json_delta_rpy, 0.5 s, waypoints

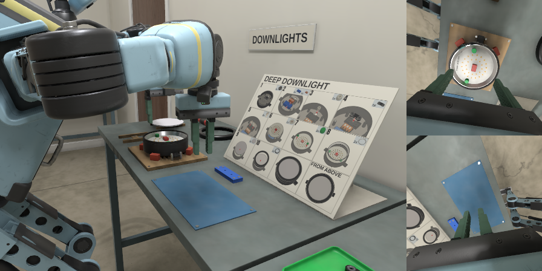R 388 -383 126, 0 0 -100, -99 14 -1, 19. L 396 -59 128, 0 0 -100, 99 10 0, 92. Base. Camera 142 -955 335, 38 88 -28, 92 -39 1

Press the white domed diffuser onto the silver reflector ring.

{"right": {"position": {"x": -0.9, "y": -0.3, "z": 0.0}, "rotation": {"roll": 0.6, "pitch": 0.3, "yaw": -0.2}}, "left": {"position": {"x": -0.2, "y": 0.0, "z": -0.3}}, "base": {"forward": 3.9, "left": 34.2, "turn_left": 3.1}}
